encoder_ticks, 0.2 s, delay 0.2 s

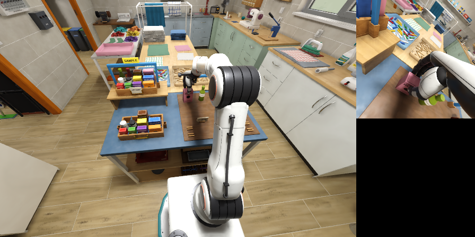R joints 5 27 87 3 34 -26, 780 -13 124, 2 1 -100, 100 8 2, 41, tips 21 34 177, 34 97 178, 9 96 178, -14 57 93, -30 56 84. Torso joints 484. Base. Camera 19 148 686, 64 -7 -76, -11 -99 0
2100,2351,3038,2085,2434,1749,41,21,34,177,34,97,178,9,96,178,-14,57,93,-30,56,84,484,0,0,2048

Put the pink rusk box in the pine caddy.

2096,2344,3044,2080,2435,1756,24,23,55,172,33,88,176,9,89,175,-14,57,88,-30,57,79,484,0,0,2048
